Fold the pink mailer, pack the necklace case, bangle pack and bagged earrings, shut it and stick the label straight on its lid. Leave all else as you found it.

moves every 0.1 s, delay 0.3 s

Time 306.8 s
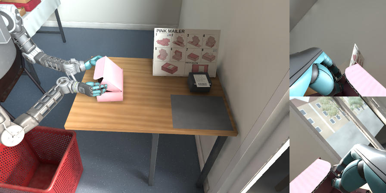C545 R445690460590513542544480412002t517540623i522559628m504554626r488547621e346699385 L443690510594513468466520408003t514461624i521442626m503446627r488451621e312698546

R499504500i499492497 L500503501i500506498
Lr500501500
Rt501506499i499493498 Lt501495499m501505498
Ri499494498m500499499
R499500500500500500500m500498499
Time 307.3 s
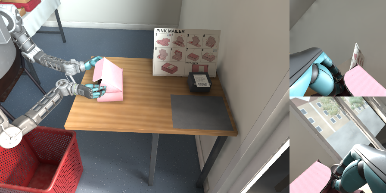C545 R444692458589514543545480413001t516537624i522555627m504552625r488546621e345699383 L442691511593514467465520409003t514464624i521445626m504448626r487450622e310697547

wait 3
R500501501t502506498i500496499 Li499506498
Rt501503499i500498500 L500502500
Rt500499500i500501500m500501500r500501500
Rt500497500i499502500m500503500r500503500
Rt500495500i500505500m500505500r500503499
Rt499486500i500516499m500516501r498523501
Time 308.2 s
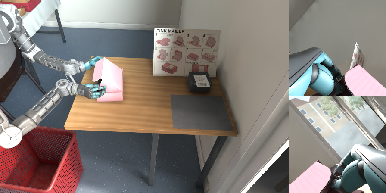C545 R444691458590513542544480413001t516536624i522555627m504551624r488546621e345699383 L442691511593514467465520409003t515464624i521445626m505448626r487450622e310697547

Rt499482500i499523497m500520501r498532500
Rt499487500i499516498r500528500
Rt500494500i499506499m500510500r502511499
hold
Rr500498500
